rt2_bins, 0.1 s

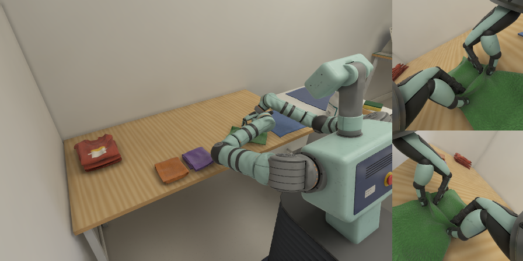R 626 -67 798, -19 19 -96, 55 83 5, 8, tips 13 22 105, 17 39 104, 4 46 105. L 575 -13 799, 17 -21 -96, -88 -47 -5, 15, tips 13 -21 106, 19 -44 106, 4 -53 106. Base. Camera -200 691 1523, 74 -38 -55, -48 -88 -4

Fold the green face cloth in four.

0 128 128 128 128 128 128 255 128 128 128 128 128 127 128 128 128 128 128 128 128 128 128 255 129 116 124 127 135 125 128 133 127 128 128 128
